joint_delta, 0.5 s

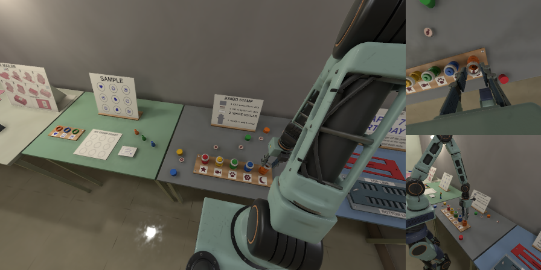R joints 6 30 -14 134 24 18 -42, 348 -114 112, 0 0 -100, 0 -100 0, 38. Torso joints 407. Base. Camera -8 149 773, 57 11 -81, 19 -98 0

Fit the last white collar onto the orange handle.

R520521521497510479489496 B500500500
